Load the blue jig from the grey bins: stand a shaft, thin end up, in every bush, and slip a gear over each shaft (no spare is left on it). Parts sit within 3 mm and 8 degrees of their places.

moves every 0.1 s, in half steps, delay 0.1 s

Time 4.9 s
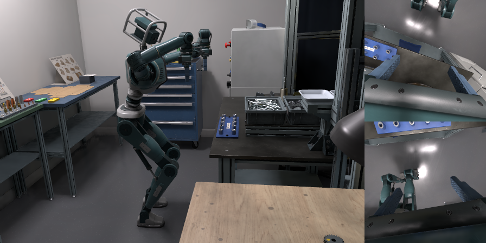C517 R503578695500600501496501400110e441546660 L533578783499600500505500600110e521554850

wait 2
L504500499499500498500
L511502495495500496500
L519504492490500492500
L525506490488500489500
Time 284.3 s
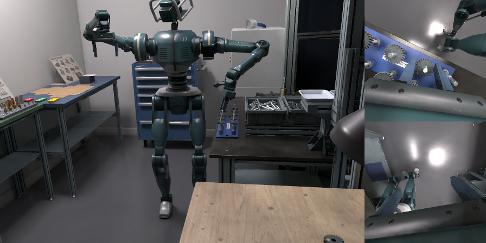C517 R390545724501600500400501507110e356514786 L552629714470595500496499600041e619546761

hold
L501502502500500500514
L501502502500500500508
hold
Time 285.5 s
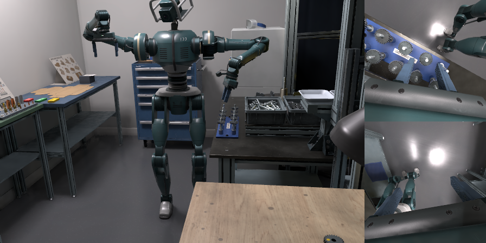C517 R390546724501600500400501507110e356514786 L558609712471596496486500599049e621539771

L601450461497460499500e504482555
L613470457497458499500e501490548
L620484456496458501500e499494534
L621492454496456501500e498494523
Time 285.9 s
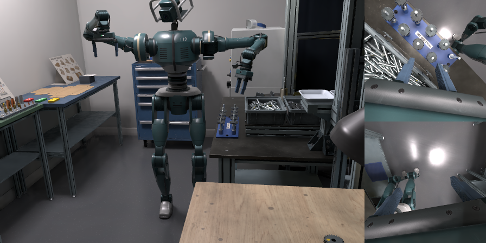C517 R390545724501600500400501507110e356514786 L578602704474596487461502592049e621537779

L621496454496456501500e500498514
L620498456494458502500
L621498454493458504500
L622502456493458504500
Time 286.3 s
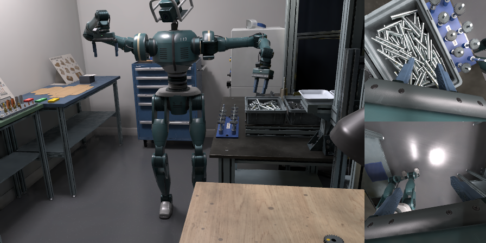C517 R390545724501600500400501507110e356514787 L607601693478594474431504572049e621536782

L620502456493458504500
L621502454493458507500
L621504454491458508500
L620504456491458508500
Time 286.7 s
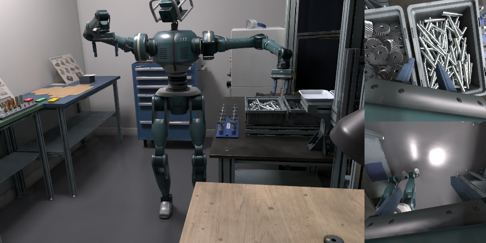C517 R390545724501600500400501507110e356514787 L633601684482591463412502547049e621538775

L615504456491460508500
L595504462493466507500
L568504471494476506500
L539502483497486502500
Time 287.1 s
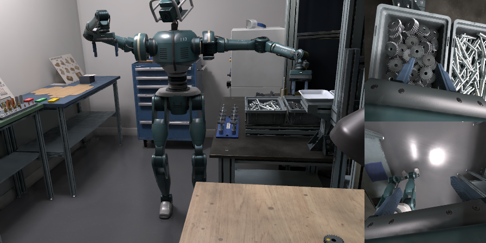C517 R390545724501600500400501507110e356514787 L654602676487588455403498525049e620542763

L517502493
L503500498
hold
hold
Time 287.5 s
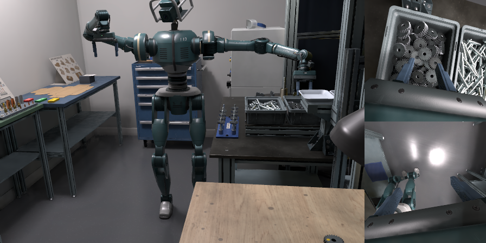C517 R390545724501600500400501507110e356514787 L656602675488588454402498522049e619543761

L502504492501486502500
L500512483504468502500
L498522472504444502500
L498532465504426502500
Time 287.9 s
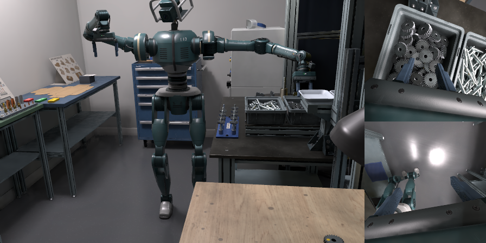C517 R390545724501600500400501507110e356514787 L656604673494589455400497506049e619543761

L500540468499426503500
L499544474498438504500
L499542488498460501500
L498536494500480500500
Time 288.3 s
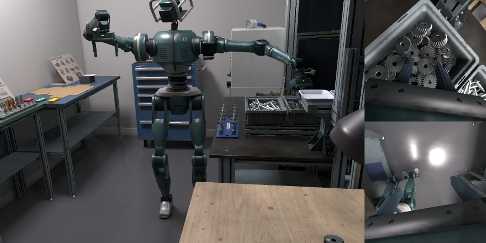C517 R390545724501600500400501507110e356514786 L656612667514589457409495459049e618544758

L500526500e498500489
L500516500
L500508500
L500508500500500500460
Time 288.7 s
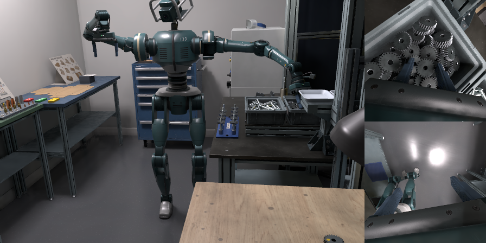C517 R390545724501600500400501507110e356513786 L656616666517589457411495454049e618545756

L500508500500500500460
L500508500502502499460
L500506500503502501460
L499504498501500502490
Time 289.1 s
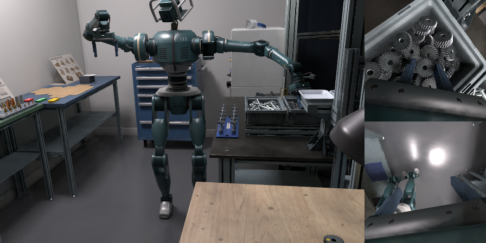C517 R390546724501600500400501507110e356514786 L656617666517589457411495454041e618545756

L497494499501502502490
L496478501500506500490
L487448506499522498500
L471424515501540497500
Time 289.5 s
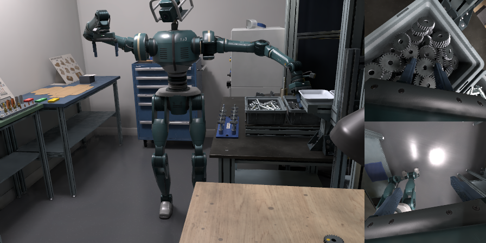C517 R390545724501600500400501507110e356514787 L654612667514589457408496460041e618544758

L449418527499560496500
L433428536498570494500
L437450535497560495500
L453472527496542498500
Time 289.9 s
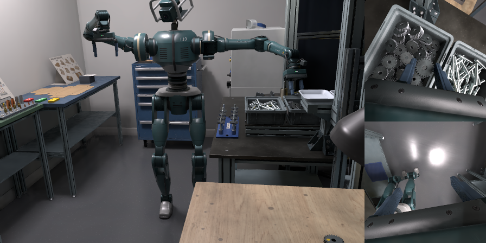C517 R390545724501600500400501507110e356513786 L642597673498588453400500503041e621539771

L473488513498522501500
L491496504500508500500
hold
hold
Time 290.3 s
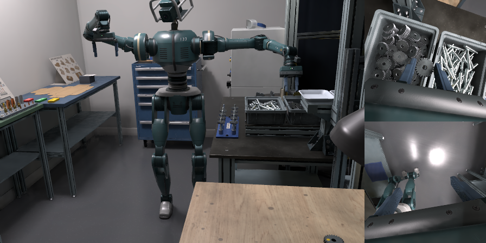C517 R390545724501600500400501507110e356514786 L639595675494588452401500513041e621539773

hold
hold
hold
L500502500
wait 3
L480500513506514498500
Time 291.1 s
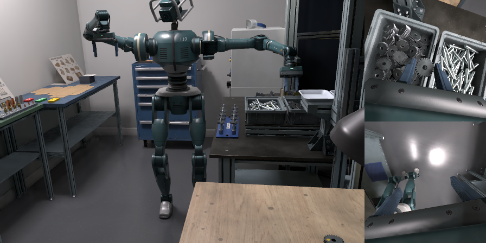C517 R390545724501600500400501507110e356514787 L639596675494588452401500513041e621539773

L457500529511532495500
L425500550517556493500
L401500567523578494500
L383502577523590499500
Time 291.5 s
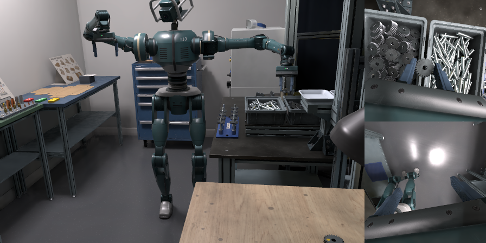C517 R390545724501600500400501507110e356514786 L630596681487591461406502535041e621538776

L378504580521594503500e504504509
L377504583518596509500e501508504
L380506583516596516500
L380510583511594524500
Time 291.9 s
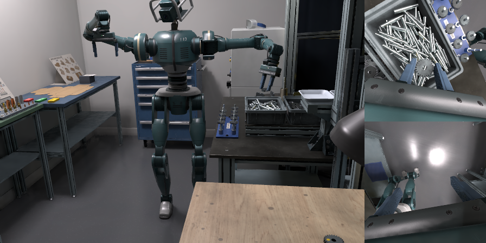C517 R390546724501600500400501507110e356514787 L602596700468594495457490590041e621538778

L379514582508594530500
L381518581504592538500
L382526579503588544500
L392542575501580545500
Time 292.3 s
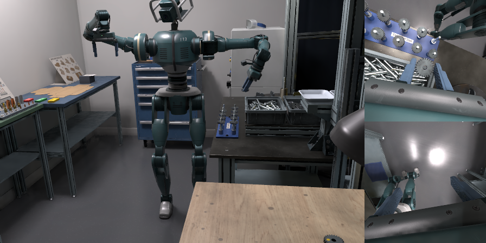C517 R390545724501600500400501507110e356514787 L577600717453585526526485595041e621539774

L403556568500568543500
L425568550499546534500
L450572534499526520500
L475558517
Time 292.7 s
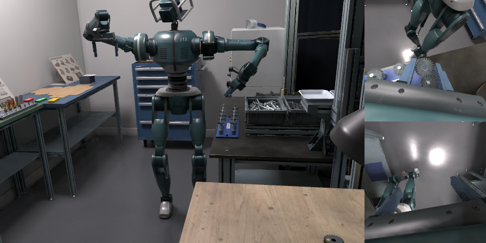C517 R390545724501600500400501507110e356514787 L560611729448572547564497576041e620542766

L492536506499502503500
L500516500
hold
hold
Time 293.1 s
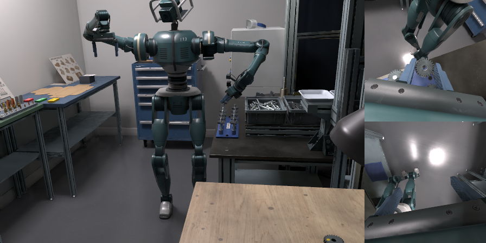C517 R390545724501600500400501507110e356514787 L557619732447570549568500574041e619545762

hold
hold
hold
L499498498
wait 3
L500502500
L498506501
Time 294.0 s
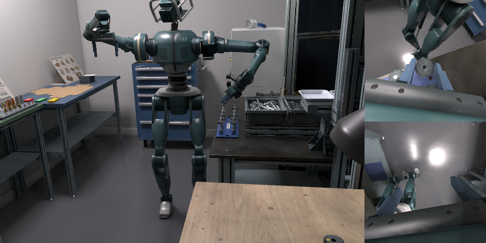C517 R390545724501600500400501507110e356514787 L557619731447570549568500574041e619545762

L498508501
L498508504
L498506504
L496506505
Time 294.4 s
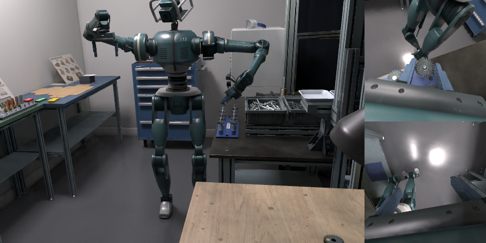C517 R390545724501600500400501507110e356514787 L556621732447570549568500574041e619546761

L495506503498500497500
L497504502496500493500
L498504501491500490500
L498506501485500486500
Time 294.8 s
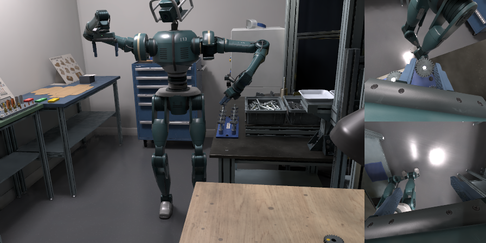C517 R390545724501600500400501507110e356514787 L555622733450573547568499574041e619546762

L498506501483500482500
L500508500482500481500
L502510499484500484500
L500510500491500490500
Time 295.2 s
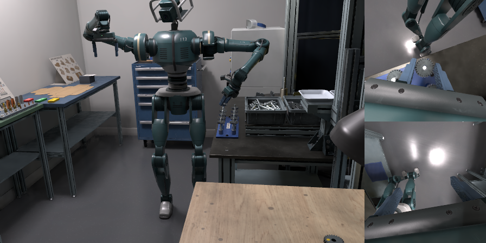C517 R390545724501600500400501507110e356514787 L555624733460584537568499573041e620544764

L500510500
L500510500499500498500
L500510500
L498510501
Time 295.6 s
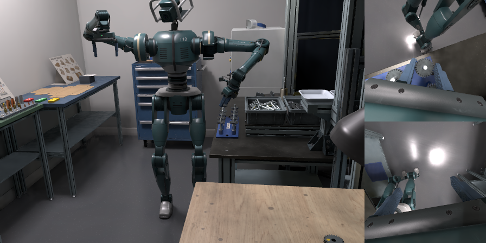C517 R390545724501600500400501507110e356514787 L555626733463586535568499574041e620544764

L500510500
L500508500
L500508500
L500510500
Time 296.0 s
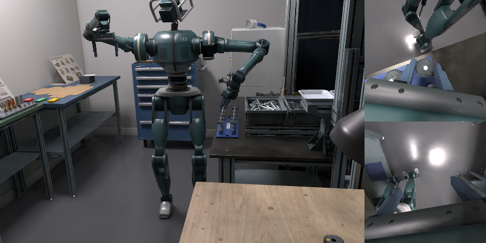C517 R390545724501600500400501507110e356514787 L555628733463586535568499574041e620545764

L500508500
hold
hold
L500502500500500500514
L500502500500500500508
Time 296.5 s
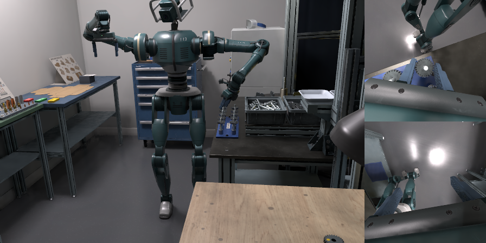C517 R390545724501600500400501507110e356514787 L555629733463586535568499574041e619545763

hold
hold
L500492500
L502478499
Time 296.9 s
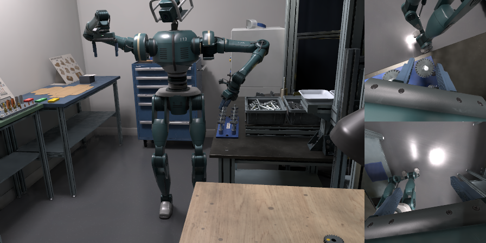C517 R390545724501600500400501507110e356514787 L555629733463586535568499574049e619545763

L505452489495500496500
L509424474487500487500
L514406457479500476500
L520398441469500465500
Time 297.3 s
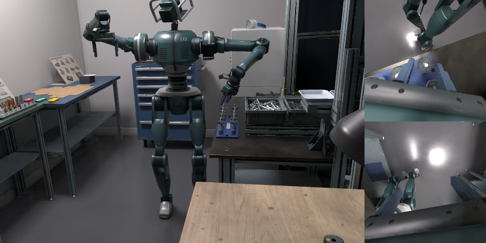C517 R390545724501600500400501507110e356514787 L557617729469590529568500574049e620542767

L522400425463500460500
L519408414461500456500
Re500500500 L515430418467500462500e486496437
L506456433475500474500
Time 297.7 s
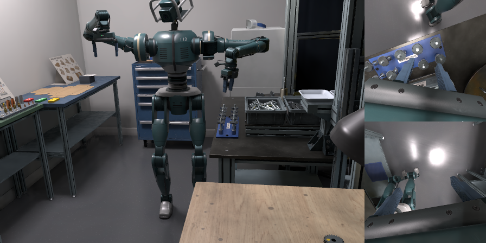C517 R390545724501600500400501507110e356514787 L561597713497600503568500574049e619541759

L500476457484500484500
L499492481493500493500
hold
hold
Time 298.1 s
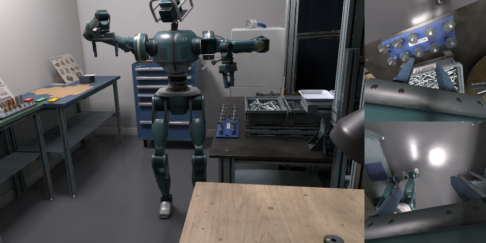C517 R390545724501600500400501507110e356514787 L561592705507600494568500574049e617540754

hold
hold
hold
L501502502
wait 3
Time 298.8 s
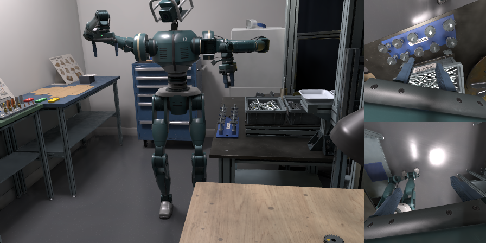C517 R390545724501600500400501507110e356514787 L561593706507600494568500574049e618540755

hold
hold
hold
hold
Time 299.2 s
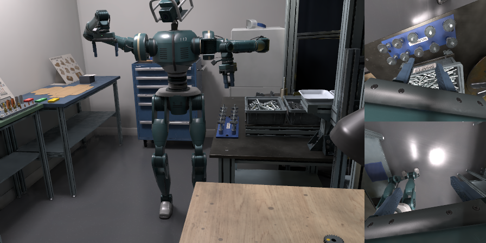C517 R390545724501600500400501507110e356514787 L561593706507600494568500574049e618540755

hold
hold
hold
hold
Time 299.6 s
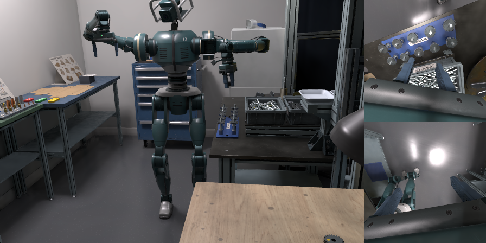C517 R390545724501600500400501507110e356514787 L561593706507600494568500574049e618540755

done
